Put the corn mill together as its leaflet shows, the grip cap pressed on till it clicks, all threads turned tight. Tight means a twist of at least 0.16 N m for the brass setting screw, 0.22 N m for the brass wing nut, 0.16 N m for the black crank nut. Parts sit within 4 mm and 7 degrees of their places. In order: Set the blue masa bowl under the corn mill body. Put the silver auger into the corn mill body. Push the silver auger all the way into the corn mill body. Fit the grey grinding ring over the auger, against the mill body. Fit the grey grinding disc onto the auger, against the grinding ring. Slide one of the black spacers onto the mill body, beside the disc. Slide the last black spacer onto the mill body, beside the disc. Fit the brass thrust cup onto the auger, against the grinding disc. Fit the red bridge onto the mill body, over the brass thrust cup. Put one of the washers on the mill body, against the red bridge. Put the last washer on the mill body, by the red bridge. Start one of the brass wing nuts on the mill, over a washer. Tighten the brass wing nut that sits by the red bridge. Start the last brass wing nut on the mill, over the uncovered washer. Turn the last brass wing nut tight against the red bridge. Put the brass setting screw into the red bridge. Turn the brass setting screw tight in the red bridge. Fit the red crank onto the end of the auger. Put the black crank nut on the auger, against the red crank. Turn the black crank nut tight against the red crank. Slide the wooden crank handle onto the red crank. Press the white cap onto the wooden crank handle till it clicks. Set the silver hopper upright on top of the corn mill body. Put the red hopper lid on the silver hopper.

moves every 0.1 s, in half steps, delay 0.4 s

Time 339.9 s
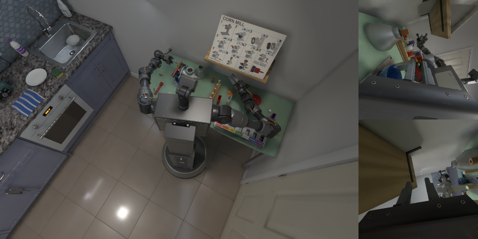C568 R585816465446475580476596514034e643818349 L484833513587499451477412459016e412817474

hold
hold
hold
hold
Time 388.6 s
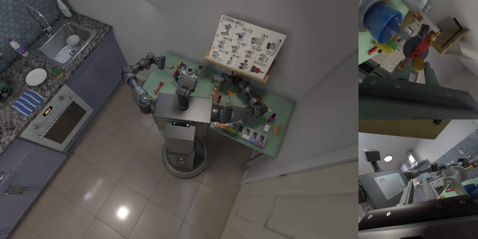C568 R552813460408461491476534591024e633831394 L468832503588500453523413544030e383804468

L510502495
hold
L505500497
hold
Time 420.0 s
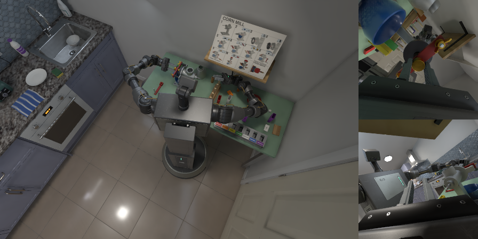C568 R552813459408461490476534591024e633831394 L475833499588500452522412541031e383805468

L499498502601500448500
L499498502601500448500
L499498502601498448500
L499498502601498447500
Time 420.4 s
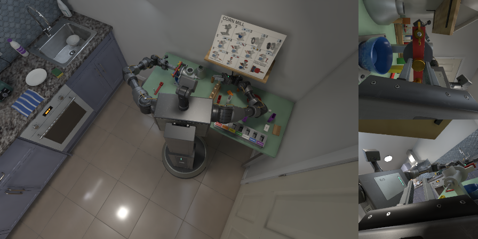C568 R552813459408461490476534591024e633831394 L475833498588500452490402482031e383804468

L499498502599498446500
L499498502599498446500
L500498500599498446500
L500498500601500447500
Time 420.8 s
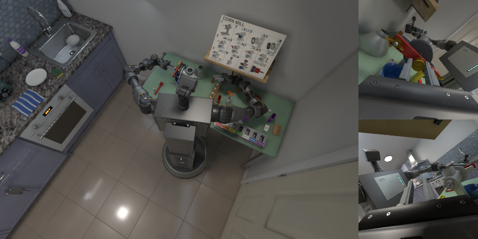C568 R552813459408461491476534591024e633831394 L476833499588500452457455422031e384802469

L500498500596500449500e524504510
L500500500564500466500
L500500500
hold
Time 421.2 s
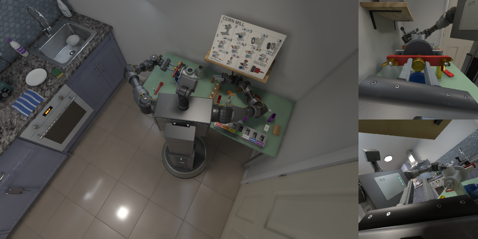C568 R552813459408461491476534591024e633831394 L476833499588500452455531417031e387802470

hold
hold
R538500474487498500500 L499500502503500499511
R575500449477498501500 L495500503
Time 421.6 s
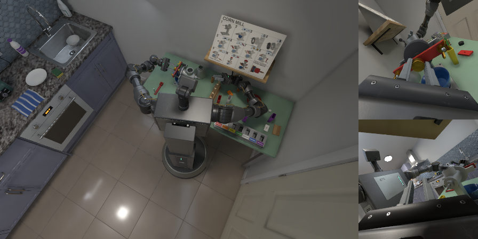C568 R552813459408461490476534591024e633830394 L475833498588500452468574441031e390803472

R595502426474498502500 L472500514
R588500417480498502500 L446492525500498500500
R571498410487498502500 L436466509
R559494403493500502500 L440436485
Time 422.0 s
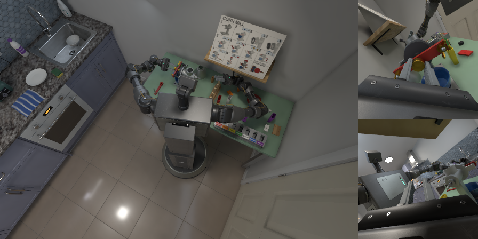C568 R557813456408461492476539589024e634830392 L475833498588500452468574441030e390803472

R548488396 L457416465
R540484395504498501500e521436410 L473416453
R526480407508498501500 L483424455
R514478425510498501500 L487438462
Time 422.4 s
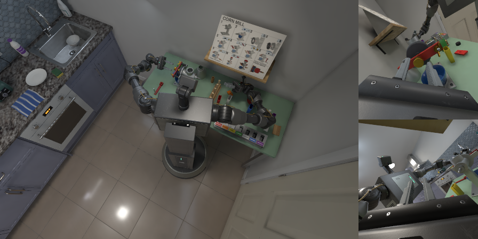C568 R573813440409459497475550583024e641825369 L466829501588500453468574441041e386804469

R504476434510500501500 L487446468
R504470436513500500500e501454452 L490446467e465452472
R505456432517500499500e491472438 L490438461e458456461
R506444430521500499500e478500424 L491432455e452460455
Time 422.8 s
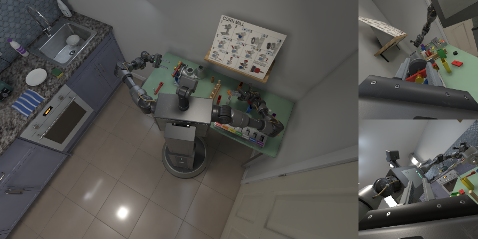C568 R580810420409459496475548584024e645813350 L460813492588500453468574441041e374787465

R503454444519500500500e477512436 L489422450e450466448
R501476471e485510468 L488414446e446474440
R500494494e496506492 L489410444e448478439
Re500504500 L489408442
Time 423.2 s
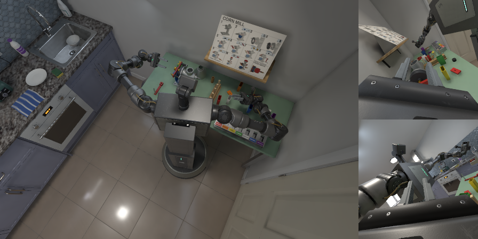C568 R581803407408461493476540588024e646803340 L458801486588500453468574441041e367777459

R501500503500500500500 L489408442
L490406440
L492430453
L495466477
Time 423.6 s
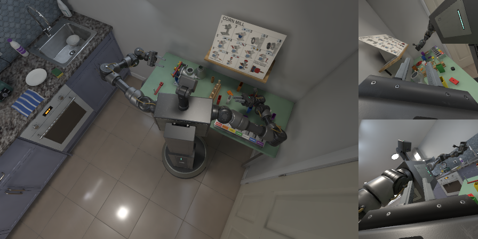C568 R581798402408461490476535591024e642805332 L456786476588500453468574441041e356771448

hold
L501500504
R500500500
hold
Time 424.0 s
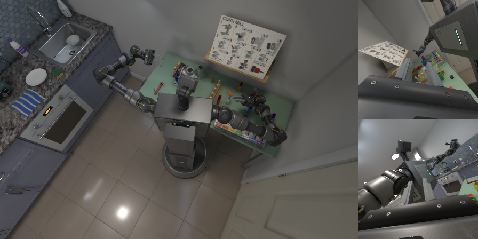C568 R581798402408461490476534591024e642805332 L454768464588500453468574441041e350767438

L499500497
hold
hold
hold
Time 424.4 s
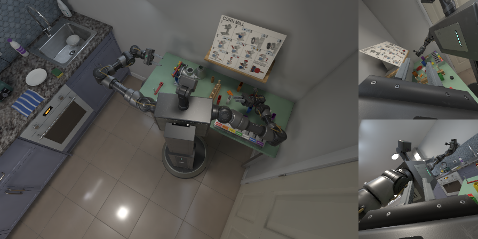C568 R581798402408461490476535591024e642805332 L454768464588500453468574441041e349767438

L498500499
hold
hold
hold
